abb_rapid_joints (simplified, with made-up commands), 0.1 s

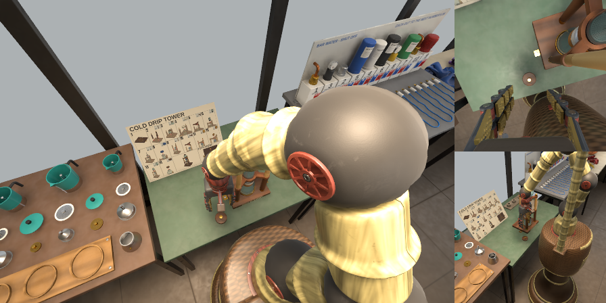R joints -13 -17 44 125 -1 29 28, 328 70 186, -1 -1 -100, -24 -97 1, 70. Torso joints 241. Base. Head -23 55. Camera 40 164 961, 53 -22 -82, -39 -92 0
MoveAbsJ [-13.3,-17.1,43.7,124.7,-0.7,29.0,27.8], v10, fine, tool0;
g_MoveTo 70.4;
Set_torso [240.6];
Set_base [0.0,0.0,0.0];
Set_head [-22.8,54.8];

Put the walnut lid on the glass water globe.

MoveAbsJ [-13.9,-12.0,49.8,122.5,-0.5,19.6,28.2], v300, fine, tool0;
Set_base [-0.1,0.0,0.0];
